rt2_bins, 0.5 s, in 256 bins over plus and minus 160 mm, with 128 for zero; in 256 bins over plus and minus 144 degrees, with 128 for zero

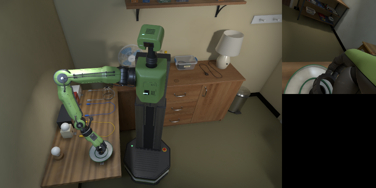R 353 -299 107, 0 0 -100, 44 90 0, 51, tips 15 15 124, 24 81 125, 6 81 125, -10 43 56. Base. Camera 886 45 1120, -72 -9 -68, -13 99 0

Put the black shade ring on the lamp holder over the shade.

0 128 129 112 128 128 128 159 128 128 128 128 128 128 128 128 128 128 128 128 128 128 128
